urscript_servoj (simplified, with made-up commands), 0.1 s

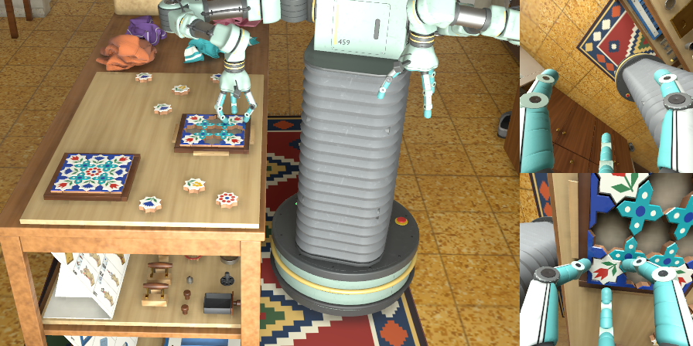R joints 75 73 -79 137 -131 111 -54, 327 -320 48, 0 0 -100, -14 -99 0, 53, tips 0 -34 147, 29 17 146, -31 18 147. L joints 108 43 -85 114 -115 124 -60, 425 190 224, 0 0 -100, 0 -100 0, 142, tips 0 82 147, 71 -41 147, -71 -41 147. Torso joints 268. Base. Camera 2071 231 1018, -81 -22 -54, -27 96 1
right: servoj([1.3133, 1.2680, -1.3774, 2.3887, -2.2882, 1.9330, -0.9440])
right: rq_move(160)
right: set_thumb([0.000, -0.034, 0.147])
right: set_index([0.029, 0.017, 0.146])
right: set_middle([-0.031, 0.018, 0.147])
left: servoj([1.8837, 0.7459, -1.4860, 1.9813, -1.9998, 2.1710, -1.0533])
left: rq_move(0)
left: set_thumb([0.000, 0.082, 0.147])
left: set_index([0.071, -0.041, 0.147])
left: set_middle([-0.071, -0.041, 0.147])
set_torso([0.268])
set_base([0.000, 0.000, 0.0000])

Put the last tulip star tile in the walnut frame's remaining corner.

right: servoj([1.3128, 1.2666, -1.3788, 2.3883, -2.2903, 1.9338, -0.9435])
right: rq_move(114)
right: set_thumb([0.000, -0.048, 0.146])
right: set_index([0.043, 0.025, 0.146])
right: set_middle([-0.039, 0.023, 0.147])
set_base([0.000, 0.000, 0.0001])
